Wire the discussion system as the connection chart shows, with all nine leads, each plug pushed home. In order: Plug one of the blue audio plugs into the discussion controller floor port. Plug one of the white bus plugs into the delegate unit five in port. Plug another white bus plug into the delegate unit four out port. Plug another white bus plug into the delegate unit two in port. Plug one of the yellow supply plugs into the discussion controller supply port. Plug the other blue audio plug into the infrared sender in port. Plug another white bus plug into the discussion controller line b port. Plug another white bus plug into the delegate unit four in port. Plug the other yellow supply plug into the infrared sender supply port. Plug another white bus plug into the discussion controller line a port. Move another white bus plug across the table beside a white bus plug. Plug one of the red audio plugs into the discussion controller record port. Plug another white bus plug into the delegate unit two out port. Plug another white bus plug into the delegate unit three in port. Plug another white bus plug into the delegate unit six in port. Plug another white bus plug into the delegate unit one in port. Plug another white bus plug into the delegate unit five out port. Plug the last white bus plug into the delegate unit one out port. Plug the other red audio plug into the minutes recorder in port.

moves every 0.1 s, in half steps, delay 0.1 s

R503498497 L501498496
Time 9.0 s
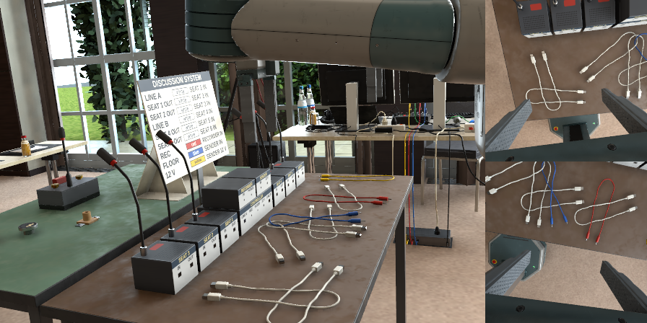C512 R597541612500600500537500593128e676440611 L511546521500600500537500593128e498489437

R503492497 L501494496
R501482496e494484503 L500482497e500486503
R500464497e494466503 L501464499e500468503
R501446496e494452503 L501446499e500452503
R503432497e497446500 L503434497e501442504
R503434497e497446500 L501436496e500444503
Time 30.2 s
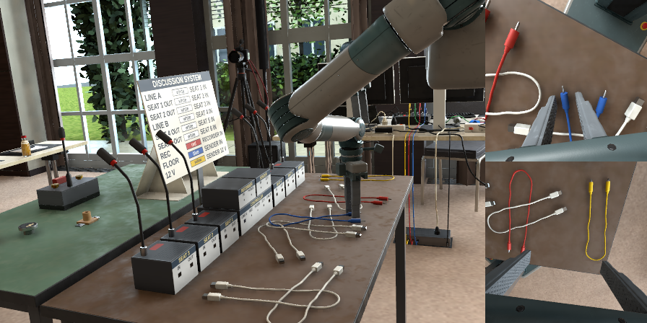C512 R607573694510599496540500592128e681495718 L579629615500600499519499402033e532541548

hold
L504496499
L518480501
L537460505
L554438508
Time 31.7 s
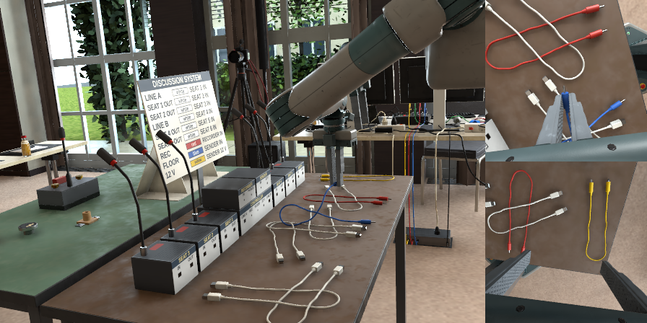C512 R606573694510599496540500592128e681495718 L567607627501600499585499447012e531538551

L387506487500380503500
L391514460501380501500
L393518440501380501500
L394524428501380501500
L397526422500382503500
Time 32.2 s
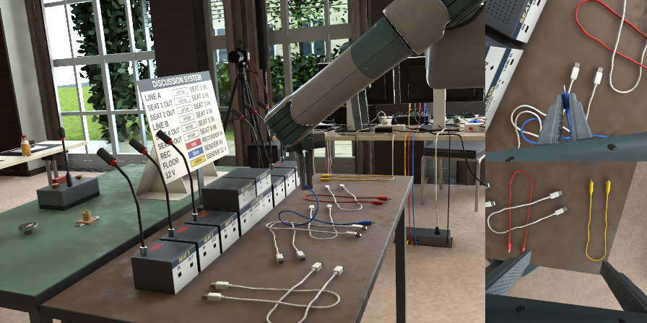C512 R606573694510599496540500592128e681495718 L543609625501600500595499532012e529542540

L403528425499390501500
L407532435499404501500e501522442
L417538459499430501500
L430546482500458500500
L445538502501480501500
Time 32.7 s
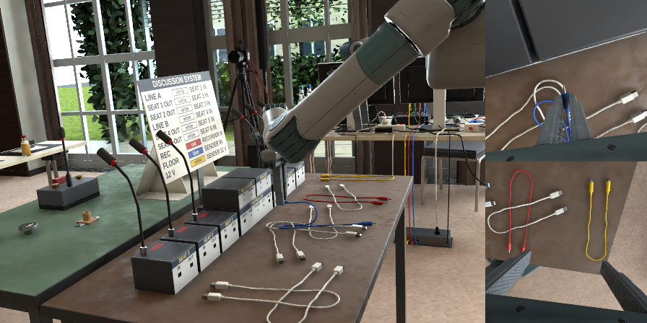C512 R607573694510599496540500592128e681495718 L523616611501600500548500588012e529549526

L456528510
L472514509
hold
hold
hold
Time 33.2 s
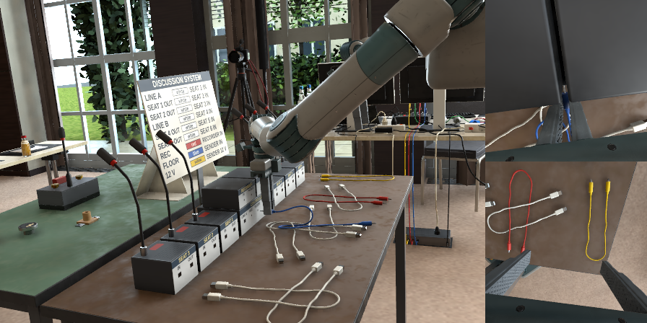C512 R607573694510599496540500592128e681495718 L514622612501600500540500592012e530548528

hold
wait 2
L500498500
L499496504
L497496509
L494496509
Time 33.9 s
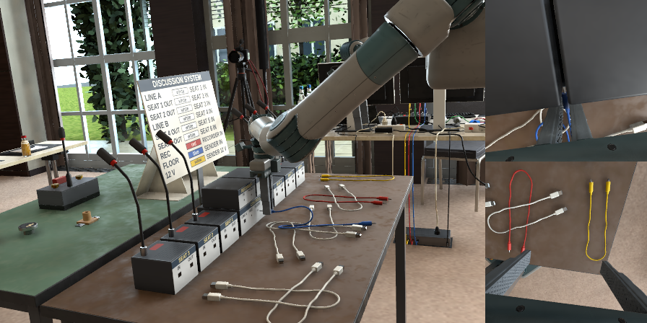C512 R607573694510599496540500592128e681495718 L514622613500600500540500592012e530548529

L493498510
L490498507
L489498506
L487498504
L486496506
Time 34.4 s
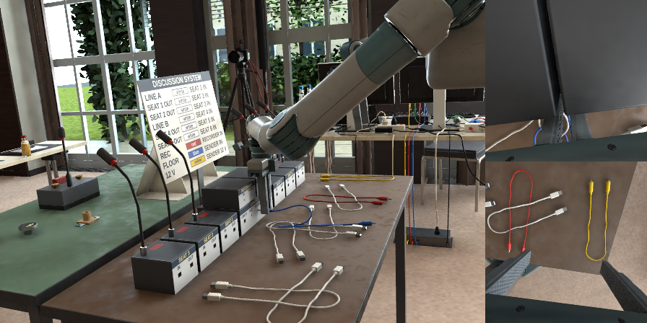C512 R607573694510599496540500592128e681495718 L512622615501600500540500592012e530547531

L486496509
L483496509
L483496509
L482496510
L479496510
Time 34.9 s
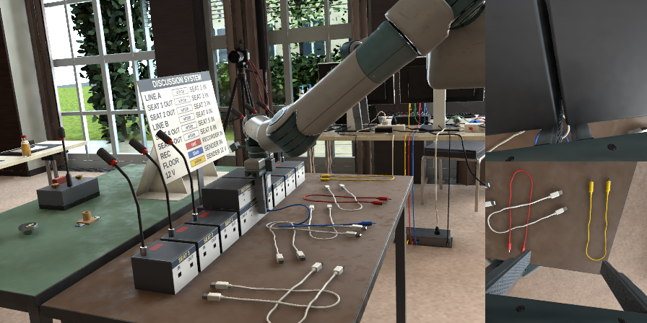C512 R607573694510599496540500592128e681495718 L510622615502600499540500592012e530546534

L482496510
hold
hold
hold
R481510482500512500460 L493498504
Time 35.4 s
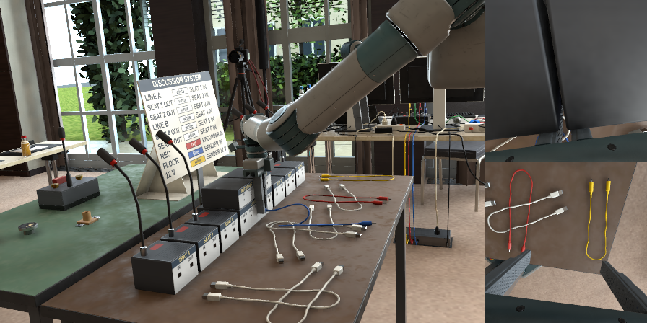C512 R607573693510599496540500592128e681495718 L509622616502600499540500592012e530546535

R463522464501526501460 L500498503504500504514
R438538437500542503460 L501496501
R421548420501554504476 L501492501
R411556408504562504500 L506470497
R407560404504566504500 L510444490501500501522
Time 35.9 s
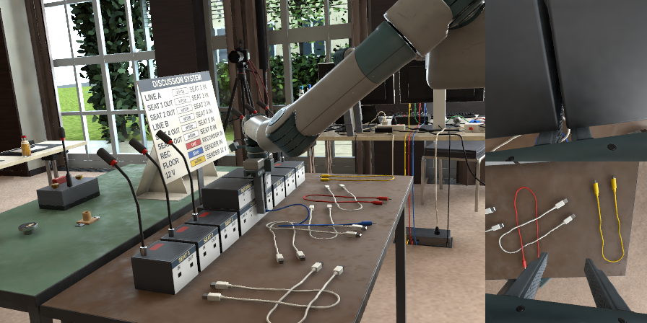C512 R596580684507600494561500579068e672505718 L509621616501600500540500592024e530546534

R405560402504566504500 L516428457500500500500e474484455
R405560399504568504500 L520424422
R405558399504568504500 L520432385499500496500
R404560401506568503500 L520442363
R403560402506568503500 L518446353497500494500
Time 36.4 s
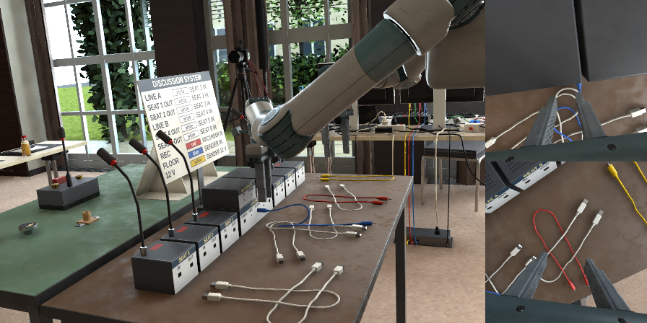C512 R576593664503600495591500541068e650529710 L512607604500600500540500592034e525544522

R404560404506568503500e393590418 L518448350497500494500
R407558406506566503500e400580414 L519450348e488480363
R413554412506562503500 L521450347497500494500e481452359
R428546424506552503500 L519448346497500494500e484440356
R447534443504540501500 L519448346496500493500e497440357
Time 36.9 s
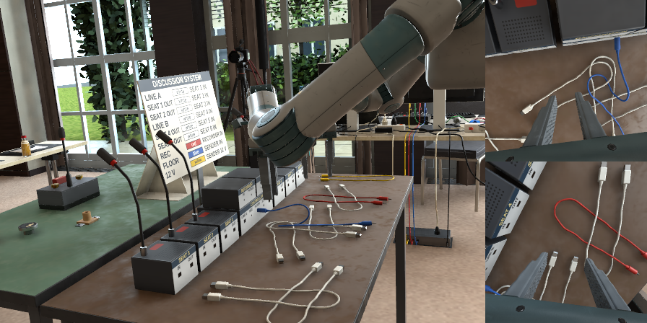C512 R556606645501600498600499495068e629548693 L516597573503600500540499592034e522541492

R468520466 L521448347e511446360
R487508485501510501500 L522448348497500494500
L522450348497500494500
L521448350497500494500
L521450350496500493500
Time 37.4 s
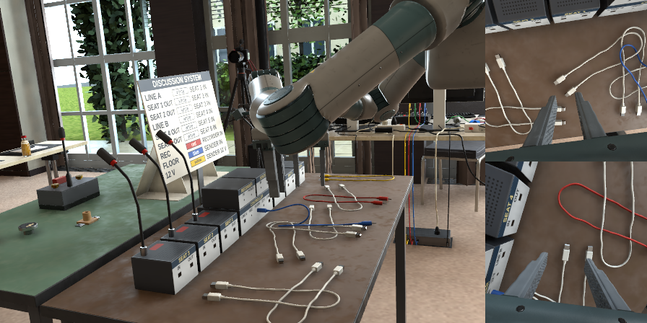C512 R551610639500600500598500481068e621553684 L519586541505600498540499592034e524529462

L521448350497500494540
L518450353497500494540
L520452360496500496540
L516458384497500497516
L513466412497500497500
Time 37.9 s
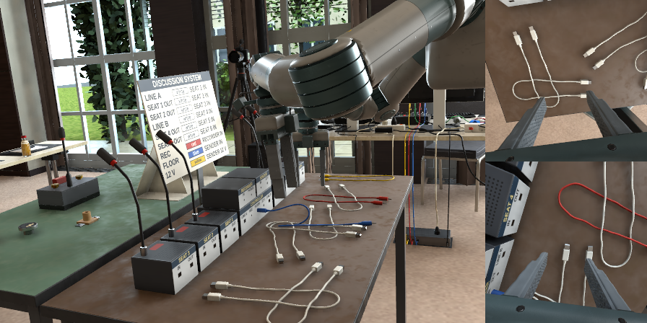C512 R551610639500600500598500481068e622553685 L523576511509600497540500592074e536512433

L509480448
hold
hold
hold
L503496500
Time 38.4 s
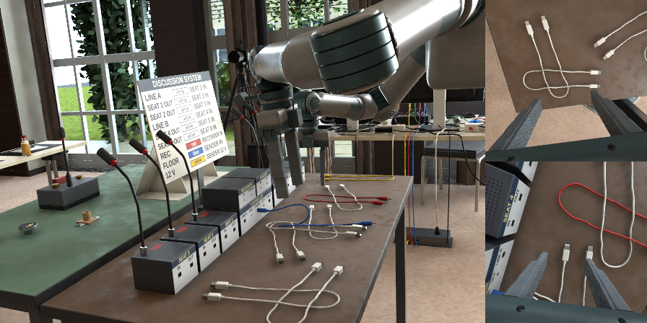C512 R551610639500600500598500481068e622553685 L524573502510599496540500592090e543503424

hold
R503498500
hold
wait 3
R501500504 L504498504
hold
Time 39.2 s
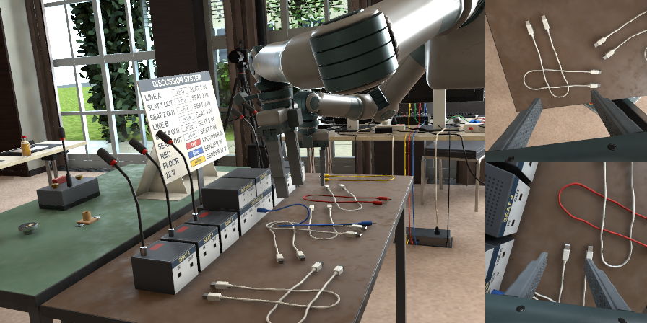C512 R551610639500600500598500481068e621553685 L524573502510599496540500592090e543503424

hold
R503498503
hold
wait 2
R503518491500500500466
R501540484
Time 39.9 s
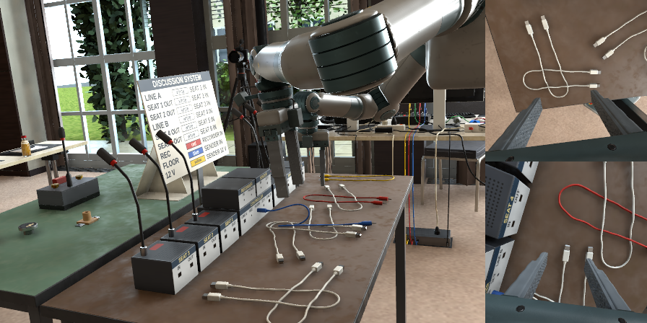C512 R550610640500600500598500481068e622553685 L524573502510599496540500592090e542503424

R501564479
R501576482
R501576487
R503566494
R503550500500502503500
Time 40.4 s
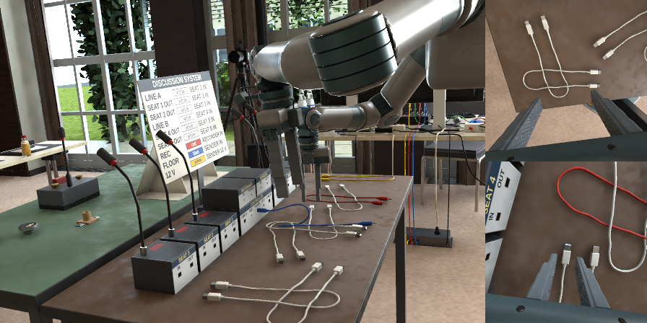C512 R550624636501600500598499481034e623558680 L524573502510599496540500592090e542503424

R503534500
R503520500
R503508500500500500466
hold
hold
